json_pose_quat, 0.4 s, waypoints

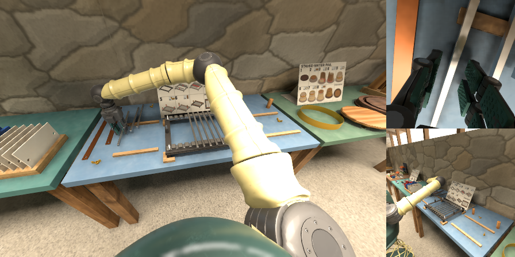R 821 21 32, 8 -3 -100, -38 -93 0, 34. Base. Head -31 41. Camera 123 -44 523, 65 -39 -65, -52 -86 0
{"arm": {"position": [0.821, 0.021, 0.032], "rotation": [0.007, 0.981, -0.191, 0.043], "gripper": 0.034}, "base": [0.000, 0.000, 0.000], "head": [-0.543, 0.708]}

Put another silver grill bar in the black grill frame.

{"arm": {"position": [0.821, 0.021, 0.028]}}
